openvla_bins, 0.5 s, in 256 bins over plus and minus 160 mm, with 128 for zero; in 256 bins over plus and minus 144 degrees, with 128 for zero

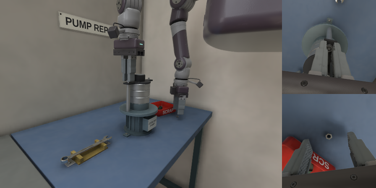R 186 77 725, -4 97 23, 5 23 -97, 66. L -43 -56 498, -3 97 22, -82 -15 55, 12. Base. Camera 276, 3 -97 -23

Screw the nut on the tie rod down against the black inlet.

128 128 128 128 128 128 180 129 128 128 127 183 140 23 128 128 128
